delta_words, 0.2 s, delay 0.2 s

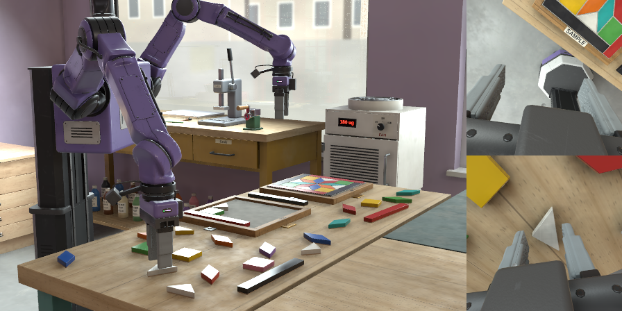R -149 415 1201, 0 100 0, 45 0 -89, 44. L 157 221 2058, 0 100 0, -22 0 -98, 94. Base. Camera 445, 0 17 99, 100 1 0

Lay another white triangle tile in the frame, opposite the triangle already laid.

R down 16 L right 0 B500500500
